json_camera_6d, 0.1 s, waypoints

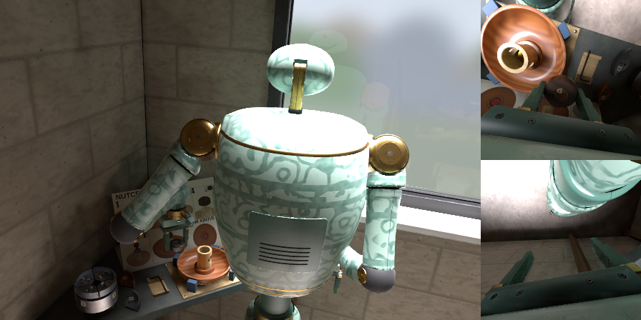R 276 452 1362, -6 92 38, -99 -10 8, 110. L -231 308 1388, -5 94 33, -87 12 -48, 56. Base. Camera 953, 5 -93 -38
{"right": {"position": [0.276, 0.452, 1.362], "rotation": [-0.106, 0.371, -0.923, -0.993, -0.095, 0.076], "gripper": 0.110}, "left": {"position": [-0.231, 0.308, 1.388], "rotation": [0.492, 0.311, -0.813, -0.869, 0.125, -0.478], "gripper": 0.056}, "base": [0.000, 0.000, 0.000]}

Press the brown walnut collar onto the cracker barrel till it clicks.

{"right": {"position": [0.276, 0.452, 1.362], "rotation": [-0.105, 0.369, -0.924, -0.993, -0.089, 0.077], "gripper": 0.110}, "left": {"position": [-0.141, 0.296, 1.404], "rotation": [0.438, 0.322, -0.840, -0.898, 0.111, -0.426], "gripper": 0.041}, "base": [0.000, 0.000, -0.001]}
